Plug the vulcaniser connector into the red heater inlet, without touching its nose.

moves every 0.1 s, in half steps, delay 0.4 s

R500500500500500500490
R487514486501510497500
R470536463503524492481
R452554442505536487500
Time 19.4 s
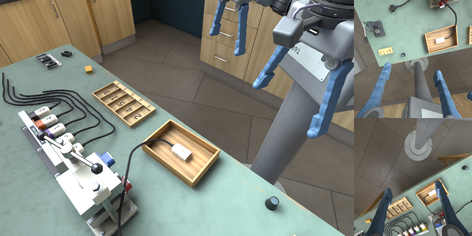C546 R538576399500600500540500408124e518530478 L551567319500600500460500592124e615496266

R445564430504542485475
R442566429502544486500
R442566429502546486490
R442566427500546485500
R442566427498544486491
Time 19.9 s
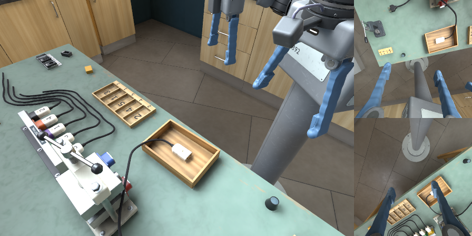C546 R533582393505600502526500404100e516533474 L551567319500600500460500592124e615496266

R442568427498544486500
R442566427496544486490e489570450
R441566426496546486500
R443566427494546485494
R444570429494546487500
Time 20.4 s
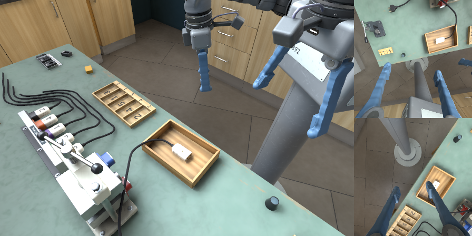C546 R521596378518598499493501400077e511544462 L551567319500600500460500592124e615496266

R447574434492546488500
R454580440492546488500
R459588448490544487500
R467582460491538489500
R476566471490530493497
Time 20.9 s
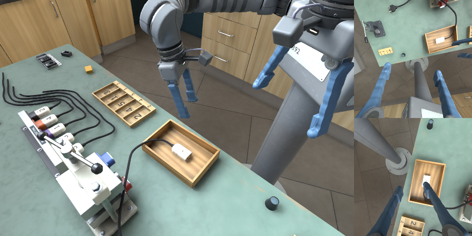C546 R509610362527596490461501408061e509558451 L551567319500600500460500592124e615496266

R486542482495520498500
hold
R498508496498504501500
hold
R500500500
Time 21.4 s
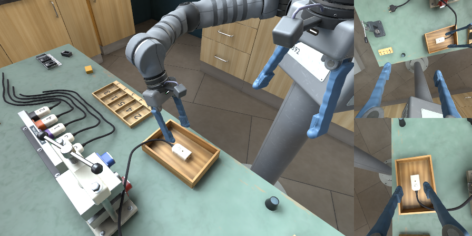C546 R501627353531592476437501422061e510573446 L551567319500600500460500592124e615496266

hold
hold
R500500500
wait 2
R503532497
R504564494e510542493
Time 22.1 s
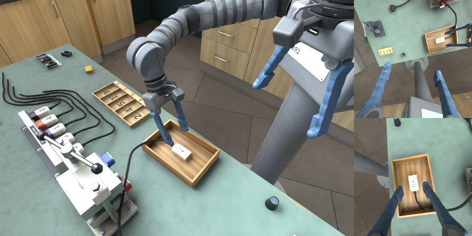C546 R501628352530592475435500424058e511576447 L551567319500600500460500592124e615496266

R506588493
R502586495
R502566499
R500544500
hold
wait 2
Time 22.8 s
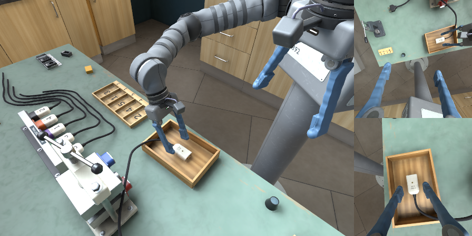C546 R501641351530592475435500424058e512583445 L551567319500600500460500592124e615496266

R500500500500500500460
R500500500500500500460
R500500500500500500460
hold
R500500500500500500460
R500500500500500500490
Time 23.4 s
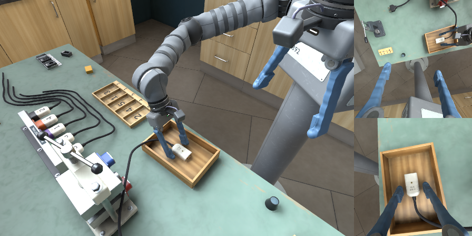C546 R501646351530592475435500424058e513586445 L551567319500600500460500592124e615496266

R500498500500500500490
R500486500500502500490
R500472500500508500500
R497458499500522500500
R497452499500534500500
R497448499500542500500
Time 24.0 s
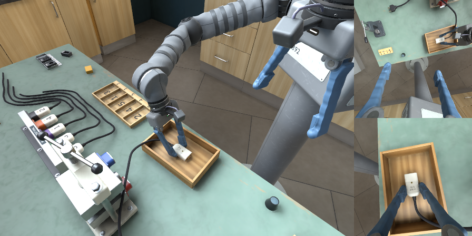C546 R501646351530592475435500424037e513586445 L551567319500600500460500592124e615496266

R499450498499544498500
R497464499499532498500
R500482500
hold
hold
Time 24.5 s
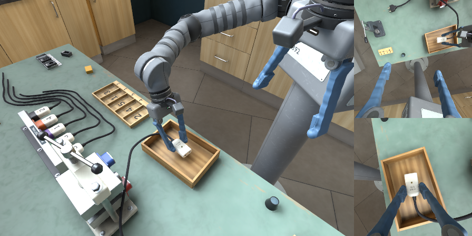C546 R501638351525592470423500436037e513584449 L551567319500600500460500592124e615496266

hold
hold
R490500491501516502500e503512497
R482500484501532502500
R474500476500544500500
R472498475500548500500
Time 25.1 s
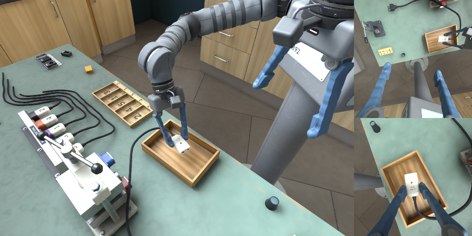C546 R501634351521592467415500448037e513584452 L551567319500600500460500592124e615496266

R472500475500550500500
R472498475501550502500
R472498475501550502500
R472498475501548502500
R472500477500548500500
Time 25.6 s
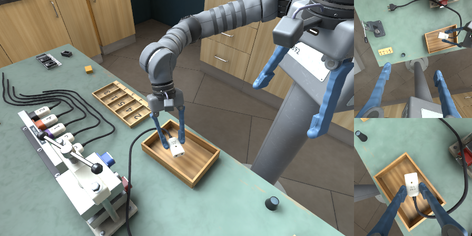C546 R497634348513592463406501467037e513587450 L551567319500600500460500592124e615496266

R472500477500548500500
R471500478500550500500e505512472
R472502475501550502500e502500471
R472504475501550502500e498484470
R470506476501548502500e493470470
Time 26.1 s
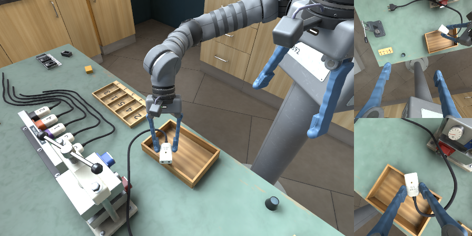C546 R491634342499592462400501503037e514588446 L551567319500600500460500592124e615496266

R469510474500548500500e494470468
R467514475500548500500e496468462
R466516473500548500500e498470457
R466516473500544500500e501472453
R465514470500532500500e506480449
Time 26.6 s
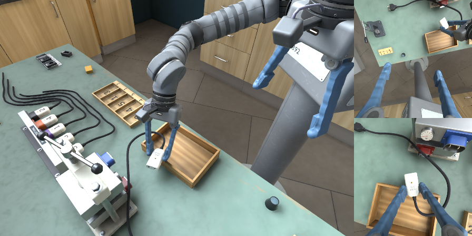C546 R485634337486593465408500539037e514587440 L551567319500600500460500592124e615496266

R466510467501520502500
R470506472501510502500
R480502480
hold
R497498497498500501500
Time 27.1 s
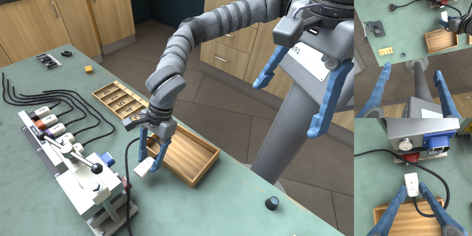C546 R478638331476593472426501567037e514581431 L551567319500600500460500592124e615496266

hold
R500500500
hold
hold
R497500499
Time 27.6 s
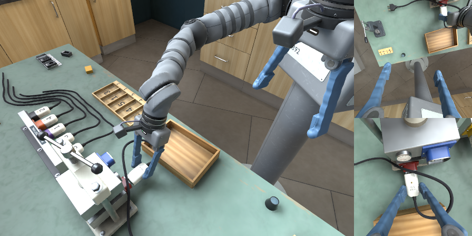C546 R474638327474593473429500570037e515580425 L551567319500600500460500592124e615496266

R495498498
R491498495
R490498493
R491498491
R491498491
R492500492
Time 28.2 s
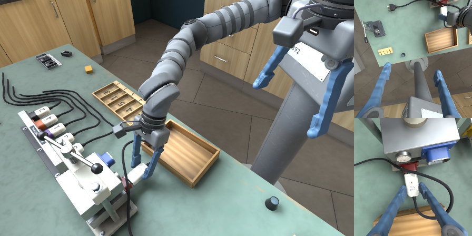C546 R473638327474593473429501570037e515580425 L551567319500600500460500592124e615496266

hold
hold
hold
R495500494499502503500
R491500489497504503500e501494493
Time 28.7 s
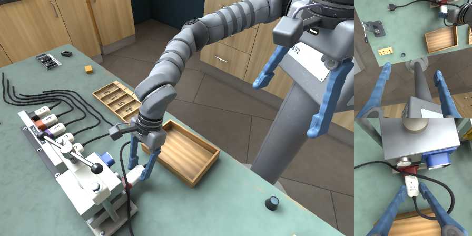C546 R471638326474593473429501570037e516580422 L551567319500600500460500592124e615496266

R487500486e501488488
R485500485e502484484
R484498483499500503500
R484498483
R480498480
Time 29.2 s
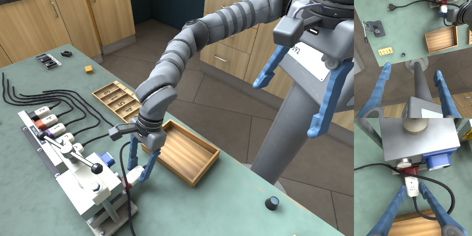C546 R471638325473592473430500571037e516579422 L551567319500600500460500592124e615496266

R478498479
R480498480
R485496485
R489498490
R493498494
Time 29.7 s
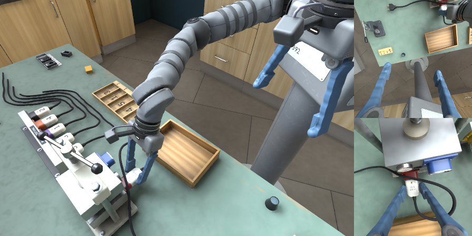C546 R469638323473593473430500571037e517577419 L551567319500600500460500592124e615496266

R497498499
R502500504
R503500503
hold
hold
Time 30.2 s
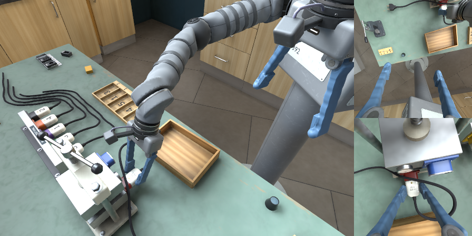C546 R469639323473593473430500571037e517577418 L551567319500600500460500592124e615496266

hold
R500498500
hold
hold
hold
R501500502500500500516
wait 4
R500500500
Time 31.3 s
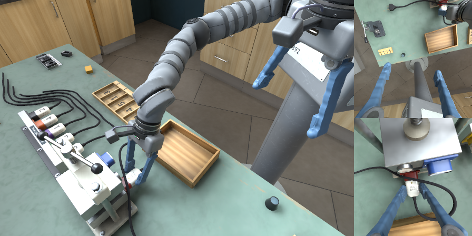C546 R469639323472592472430500571037e516577419 L551567319500600500460500592124e615496266

R502496499
R503486503
R508466508
R513442514
R521414522
R527392525
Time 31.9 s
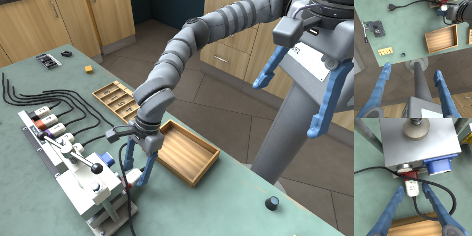C546 R469638323472592472430500571053e516577420 L551567319500600500460500592124e615496266

R528380529
R527382527
R522416519
R511456510
hold
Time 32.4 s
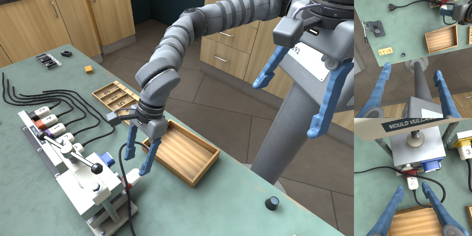C546 R472625326471592472430500571053e513570425 L551567319500600500460500592124e615496266

hold
hold
hold
hold
hold
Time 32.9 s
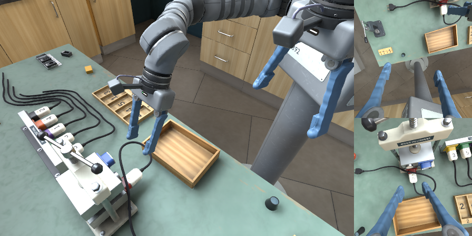C546 R476609330472592472430500571053e511560430 L551567319500600500460500592124e615496266

hold
hold
hold
hold
hold
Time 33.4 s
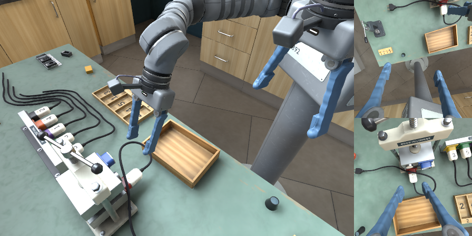C546 R476609330472592472430500571053e511560429 L551567319500600500460500592124e615496266

hold
hold
hold
hold
hold
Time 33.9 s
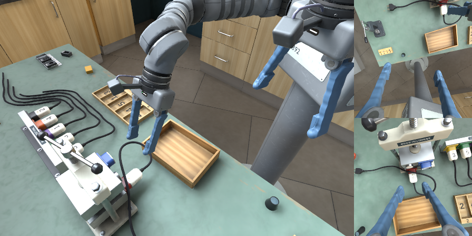C546 R476609330472592472430500571053e511560429 L551567319500600500460500592124e615496266

done
